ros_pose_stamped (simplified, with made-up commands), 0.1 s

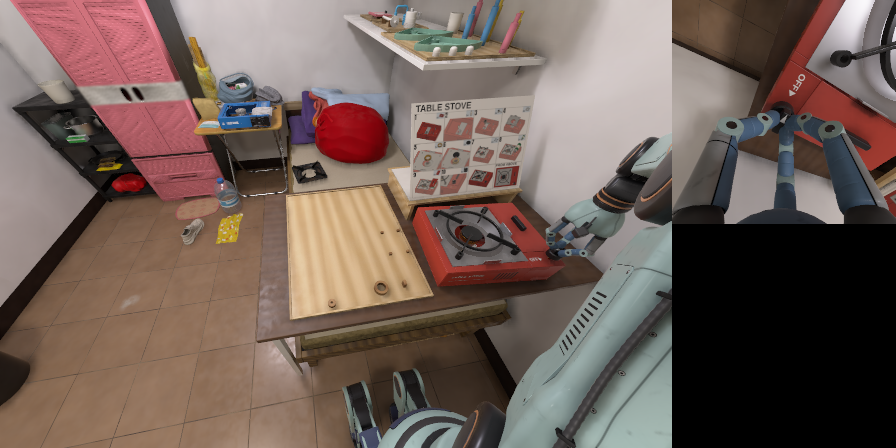R 276 -454 130, -4 1 -100, 99 -14 -4, 4, tips 0 -14 146, 5 6 144, -5 6 144. Base. Camera 58 194 610, 65 -14 -74, -21 -98 0
pose: {position: {x: 0.2755, y: -0.4538, z: 0.1299}, orientation: {x: -0.755, y: -0.656, z: 0.011, w: 0.016}}
gripper: {position: 0.0041}
thumb: {thumb_x: 0.0000, thumb_y: -0.0136, thumb_z: 0.1459}
index: {index_x: 0.0052, index_y: 0.0064, index_z: 0.1441}
middle: {middle_x: -0.0052, middle_y: 0.0064, middle_z: 0.1444}
base: {forward: 0.0000, left: 0.0000, turn_left: 0.000}

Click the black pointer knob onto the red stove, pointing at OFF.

pose: {position: {x: 0.2755, y: -0.4538, z: 0.1239}, orientation: {x: -0.754, y: -0.656, z: 0.012, w: 0.017}}
gripper: {position: 0.0211}
thumb: {thumb_x: 0.0000, thumb_y: 0.0112, thumb_z: 0.1302}
index: {index_x: -0.0195, index_y: -0.0107, index_z: 0.1222}
middle: {middle_x: 0.0198, middle_y: -0.0117, middle_z: 0.1214}
base: {forward: -0.0002, left: 0.0000, turn_left: 0.000}
